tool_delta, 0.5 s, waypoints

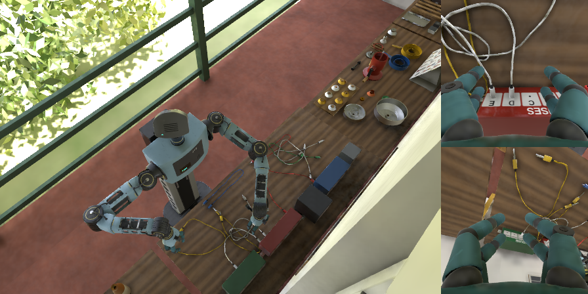R -277 1511 401, 18 98 -6, 38 -1 93, 29, tips 19 -21 131, 19 24 132, -19 22 131, -19 -22 131. L 132 1704 557, 2 100 -1, 71 -1 70, 89, tips 19 52 131, 19 -53 131, -19 -59 130, -19 52 131. Base. Camera 2594, -4 85 53, 100 5 0

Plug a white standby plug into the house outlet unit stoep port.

R478547535519506612493t500502500i500496500m500498500r500503500 L592611415503491552499t500500500i500500500m500506501r500500499
